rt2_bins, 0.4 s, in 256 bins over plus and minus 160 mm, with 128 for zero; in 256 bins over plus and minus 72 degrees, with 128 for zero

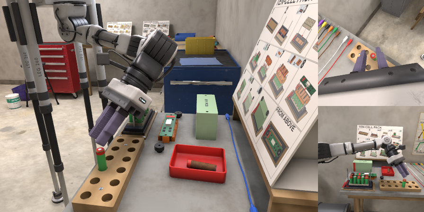R 879 -215 103, -5 -70 -71, -100 7 0, 26. Camera 1273 -373 327, -72 59 -37, 64 77 -3

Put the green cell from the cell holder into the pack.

0 127 128 118 128 128 128 195
